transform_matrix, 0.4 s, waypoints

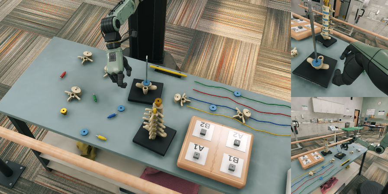R 643 42 78, 5 36 -93, 100 -3 4, 27, tips 22 24 129, 22 88 130, 8 52 86, -14 48 78. Base. Camera 1452 271 1097, -58 -10 -81, -18 98 1
matrix: 0.015 0.999 0.045 0.643 0.933 -0.030 0.359 0.042 0.360 0.037 -0.932 0.078; gripper: 0.027; thumb: 0.022 0.024 0.129; index: 0.022 0.088 0.130; middle: 0.008 0.052 0.086; ring: -0.014 0.048 0.078
base: 0.000 0.000 0.000

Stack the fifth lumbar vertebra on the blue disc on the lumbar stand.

matrix: 0.161 0.982 0.100 0.670 0.910 -0.186 0.370 -0.103 0.382 0.031 -0.924 0.068; gripper: 0.026; middle: 0.008 0.053 0.089; ring: -0.014 0.048 0.079
